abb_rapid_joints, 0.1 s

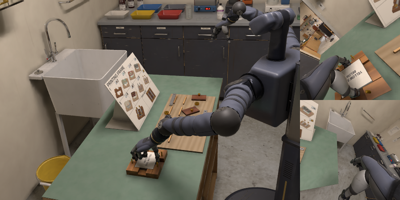R joints 97 54 -63 107 -106 97 -131, 538 -246 293, 0 0 -100, 100 0 0, 96, tips 15 -12 123, 21 106 124, 4 106 125, -13 107 122, -28 104 102. L joints 64 123 -91 125 52 -36 60, 296 567 32, 1 0 -100, -84 -55 -1, 79, tips 16 0 125, 23 -94 126, 6 -94 125, -10 -42 59, -22 -41 54. Torso joints 657. Base. Camera -607 1228 966, 68 -54 -50, -65 -75 -8
T_ROB_R: MoveAbsJ [96.7,53.5,-62.7,107.3,-106.1,97.0,-131.5], vmax, fine, tool0;
T_ROB_R: g_MoveTo 96.0;
T_ROB_R: Set_thumb [14.9,-12.0,123.1];
T_ROB_R: Set_index [21.1,105.6,124.2];
T_ROB_R: Set_middle [3.9,106.3,125.3];
T_ROB_R: Set_ring [-12.5,106.7,121.6];
T_ROB_R: Set_little [-28.1,104.3,102.2];
T_ROB_L: MoveAbsJ [63.7,123.3,-91.4,125.1,52.2,-35.9,60.2], vmax, fine, tool0;
T_ROB_L: g_MoveTo 79.5;
T_ROB_L: Set_thumb [15.6,0.4,124.7];
T_ROB_L: Set_index [23.3,-93.8,125.7];
T_ROB_L: Set_middle [5.9,-94.3,125.4];
T_ROB_L: Set_ring [-10.4,-41.6,58.7];
T_ROB_L: Set_little [-21.8,-41.0,53.7];
Set_torso [656.7];
Set_base [0.0,0.0,0.0];

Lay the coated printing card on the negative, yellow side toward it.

T_ROB_R: MoveAbsJ [96.7,53.5,-62.7,107.3,-106.1,97.1,-131.5], vmax, fine, tool0;
T_ROB_L: MoveAbsJ [64.1,123.0,-92.7,124.9,50.5,-35.5,61.3], vmax, fine, tool0;
T_ROB_L: g_MoveTo 64.5;
T_ROB_L: Set_thumb [15.2,-6.2,125.3];
T_ROB_L: Set_index [23.6,-90.5,126.1];
T_ROB_L: Set_middle [5.9,-91.3,125.4];
T_ROB_L: Set_ring [-10.5,-41.8,58.4];
T_ROB_L: Set_little [-21.5,-41.0,53.8];
